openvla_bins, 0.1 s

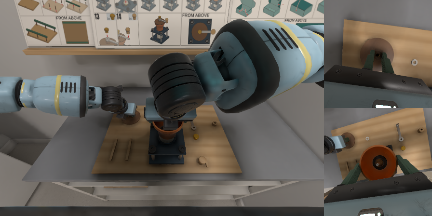R 19 36 367, 0 32 95, 100 0 0, 99. L -168 34 608, 6 31 95, 99 9 -9, 21. Base. Head 0 46. Camera 1352, 0 -70 -72

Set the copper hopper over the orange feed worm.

128 130 129 128 128 128 207 128 128 128 128 128 128 0 128 128 128 128 128
